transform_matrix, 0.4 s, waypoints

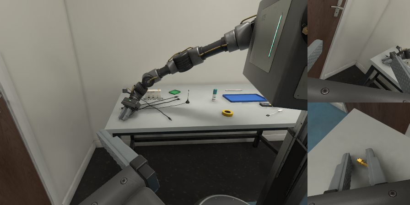R 705 -85 816, 23 75 -62, 96 -30 0, 23. L 413 483 1109, 86 -50 -7, -48 -85 19, 110. Camera 282 544 1232, 31 -86 -40, -94 -34 -1
right matrix: 0.185 0.955 0.230 0.705 0.594 -0.295 0.748 -0.085 0.783 -0.002 -0.622 0.816; gripper: 0.023
left matrix: 0.157 -0.482 0.862 0.413 0.134 -0.854 -0.503 0.483 0.978 0.194 -0.070 1.109; gripper: 0.110

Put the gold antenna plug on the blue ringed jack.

right matrix: 0.185 0.955 0.231 0.715 0.594 -0.296 0.748 -0.085 0.783 -0.002 -0.622 0.816
left matrix: 0.157 -0.482 0.862 0.413 0.134 -0.854 -0.502 0.483 0.978 0.194 -0.070 1.109
